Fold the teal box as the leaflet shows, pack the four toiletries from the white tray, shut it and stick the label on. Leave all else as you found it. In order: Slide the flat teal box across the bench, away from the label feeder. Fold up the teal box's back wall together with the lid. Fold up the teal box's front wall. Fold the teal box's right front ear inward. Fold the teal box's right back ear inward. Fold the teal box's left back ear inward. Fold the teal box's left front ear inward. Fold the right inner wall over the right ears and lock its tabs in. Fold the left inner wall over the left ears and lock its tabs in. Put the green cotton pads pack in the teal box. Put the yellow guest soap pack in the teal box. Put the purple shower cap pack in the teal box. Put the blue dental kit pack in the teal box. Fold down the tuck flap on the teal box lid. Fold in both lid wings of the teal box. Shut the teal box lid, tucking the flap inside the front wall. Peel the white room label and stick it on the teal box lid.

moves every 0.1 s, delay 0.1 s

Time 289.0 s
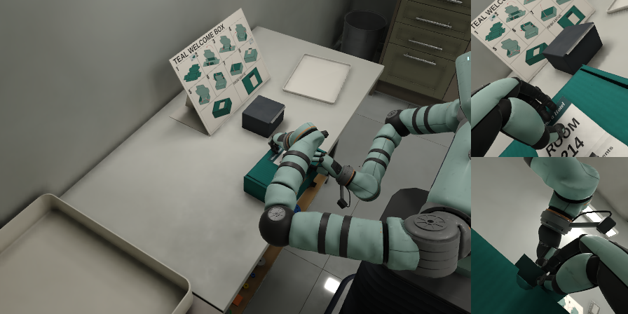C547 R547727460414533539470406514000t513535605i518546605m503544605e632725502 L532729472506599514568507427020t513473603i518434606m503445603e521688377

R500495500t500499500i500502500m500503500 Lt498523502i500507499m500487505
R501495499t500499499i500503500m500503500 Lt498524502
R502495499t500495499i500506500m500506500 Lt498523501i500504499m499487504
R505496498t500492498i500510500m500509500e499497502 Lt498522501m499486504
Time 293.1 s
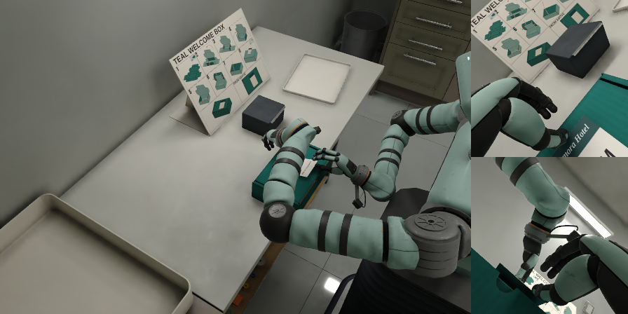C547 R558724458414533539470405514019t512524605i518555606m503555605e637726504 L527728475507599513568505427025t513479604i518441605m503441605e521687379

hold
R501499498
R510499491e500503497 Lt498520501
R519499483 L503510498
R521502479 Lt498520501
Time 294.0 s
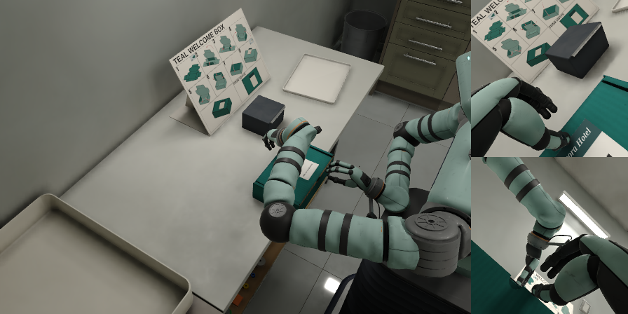C547 R566728448415532541471405514019t512524605i518555606m503556605e640734495 L528728474507599513568505427034t512488606i518441605m503441605e521687379

R490527492500503500500 L501482498t500494499
R489517499500502500500 L504482496t501485499
R487509506i500496499m501494499 L507485495500499500500t501482499
R485506509i500493498m501490498 L509490494500498500500
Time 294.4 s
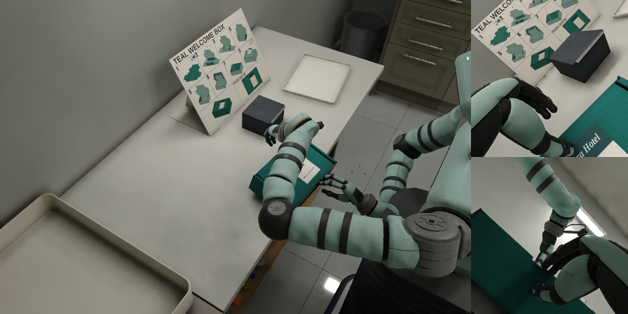C547 R563738445416531545473405515025t512524605i518561606m503563606e639738488 L529722473506599514568506427038t512492605i518441605m503441605e520683379

R485505510i500491498m501488498 L510494493500498500500t501494499
R486506510i499488498m501485497 L511496493t500498500e498492498
R486507510i499486497m500482496 L511495492500499500500e499492500
R487507510i499482497m500478496 L511495492499498500500
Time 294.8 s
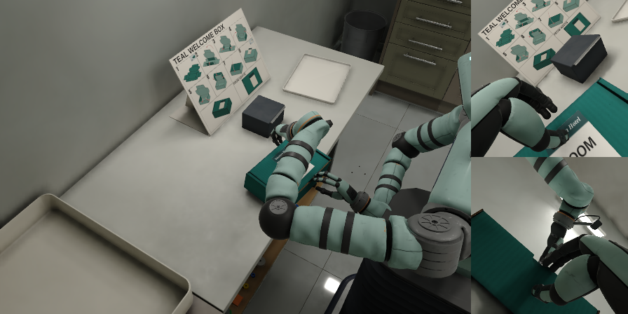C547 R558738447416529546474404514031t512523605i518566607m504568607e637737489 L534719470506599514570506429026t513480604i518441605m503441605e520680378

R487507509i499480496m500474495e494495505 L512495492
R488508509i499478495m501472493e494495504 L513495492500498499500
R489508508i499476494m501469491 L512495492
R493505505i500501500m501464488 L507497495
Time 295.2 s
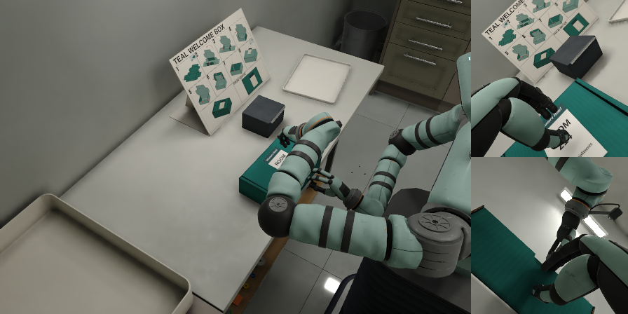C547 R553738450416529546474404514026t512523605i517551604m503572609e634735490 L539717467505599514572506431026t513480605i518441605m503441605e519678378

R498505502i501508503m501462486
R510504498i501510503m503460484
R523503494m504458482
R530501496m500459480
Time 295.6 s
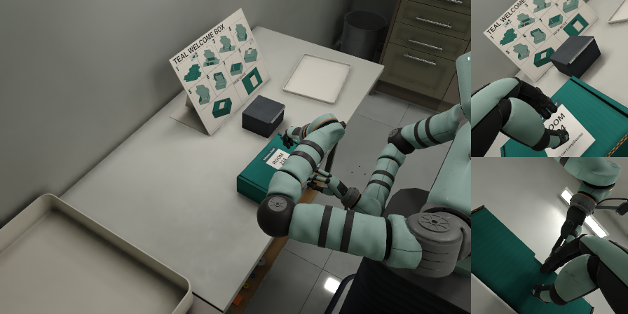C547 R554738451416530546474404514026t512523605i518553605m504570609e635735491 L541716465506599514572506431026t513480605i518441605m503441605e519678377

R531500506m499461479e521500511
R528493522m500500499e522491523
R527490534m500515510e526483532
R525489539m499518511e529478534
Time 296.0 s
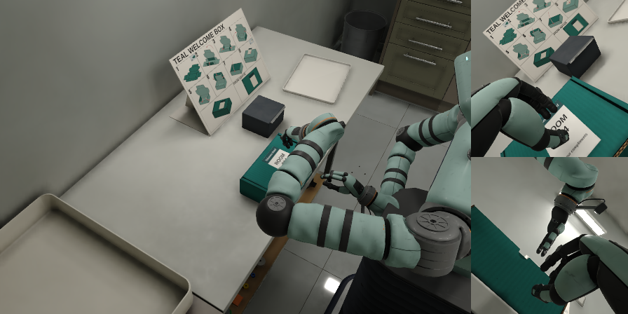C547 R566738454417532545472405515008t512523605i518555605m504532591e644735496 L540716466506599514572505431026t513480605i518441605m503441605e519678377

R524489540m499516508e530474532
R523490541e531471530
R523490541m500506503e531469527 L501499499
R523490540e531466524
